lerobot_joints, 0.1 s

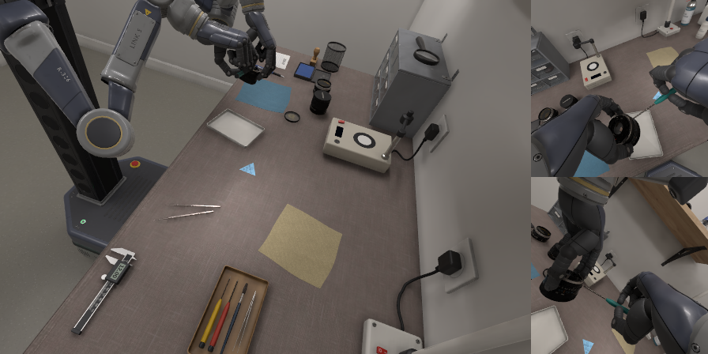R joints 10 55 -62 116 3 -97 40, 495 5 223, 46 -5 -89, 85 31 42, 0, tips 17 36 107, 19 54 108, 7 46 63, -10 43 56, -22 42 51. L joints 38 63 -55 105 60 -99 56, 476 108 187, -23 -35 -91, -97 1 24, 55, tips 16 -14 125, 24 -83 125, 5 -84 125, -10 -43 55, -22 -42 51. Torso joints 535. Camera 685 -605 596, -8 65 -75, 94 30 16
{"right_j1.pos": 10.4, "right_j2.pos": 55.1, "right_j3.pos": -61.6, "right_j4.pos": 115.9, "right_j5.pos": 3.0, "right_j6.pos": -97.1, "right_j7.pos": 40.1, "right_grip.pos": 0, "right_thumb_x.pos": 17.3, "right_thumb_y.pos": 35.7, "right_thumb_z.pos": 106.8, "right_index_x.pos": 18.9, "right_index_y.pos": 53.9, "right_index_z.pos": 107.8, "right_middle_x.pos": 6.8, "right_middle_y.pos": 45.5, "right_middle_z.pos": 63.0, "right_ring_x.pos": -9.8, "right_ring_y.pos": 42.8, "right_ring_z.pos": 56.0, "right_little_x.pos": -22.2, "right_little_y.pos": 41.6, "right_little_z.pos": 51.1, "left_j1.pos": 38.3, "left_j2.pos": 62.6, "left_j3.pos": -54.6, "left_j4.pos": 105.4, "left_j5.pos": 59.6, "left_j6.pos": -99.4, "left_j7.pos": 55.9, "left_grip.pos": 57, "left_thumb_x.pos": 15.8, "left_thumb_y.pos": -14.0, "left_thumb_z.pos": 124.5, "left_index_x.pos": 23.8, "left_index_y.pos": -83.4, "left_index_z.pos": 125.4, "left_middle_x.pos": 5.3, "left_middle_y.pos": -84.0, "left_middle_z.pos": 125.1, "left_ring_x.pos": -10.0, "left_ring_y.pos": -43.3, "left_ring_z.pos": 55.4, "left_little_x.pos": -21.9, "left_little_y.pos": -41.8, "left_little_z.pos": 50.7, "t1.pos": 535.2}

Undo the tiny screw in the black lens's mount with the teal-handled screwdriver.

{"right_j1.pos": 10.5, "right_j2.pos": 54.4, "right_j3.pos": -61.5, "right_j4.pos": 116.2, "right_j5.pos": 2.4, "right_j6.pos": -96.9, "right_j7.pos": 40.9, "right_grip.pos": 1, "right_thumb_x.pos": 18.2, "right_thumb_y.pos": 43.6, "right_thumb_z.pos": 102.8, "right_index_x.pos": 21.0, "right_index_y.pos": 45.9, "right_index_z.pos": 102.7, "right_middle_x.pos": 6.8, "right_middle_y.pos": 45.6, "right_middle_z.pos": 63.0, "right_ring_x.pos": -9.9, "right_ring_y.pos": 43.1, "right_ring_z.pos": 56.5, "right_little_x.pos": -21.9, "right_little_y.pos": 41.6, "right_little_z.pos": 51.1, "left_j1.pos": 38.3, "left_j2.pos": 62.6, "left_j3.pos": -54.6, "left_j4.pos": 105.4, "left_j5.pos": 59.6, "left_j6.pos": -99.4, "left_j7.pos": 55.9, "left_grip.pos": 42, "left_thumb_x.pos": 18.5, "left_thumb_y.pos": -54.9, "left_thumb_z.pos": 111.6, "left_index_x.pos": 22.1, "left_index_y.pos": -61.5, "left_index_z.pos": 121.3, "left_middle_x.pos": 5.7, "left_middle_y.pos": -62.1, "left_middle_z.pos": 120.0, "left_ring_x.pos": -10.2, "left_ring_y.pos": -43.6, "left_ring_z.pos": 55.2, "left_little_x.pos": -21.5, "left_little_y.pos": -41.8, "left_little_z.pos": 50.7, "t1.pos": 535.3}
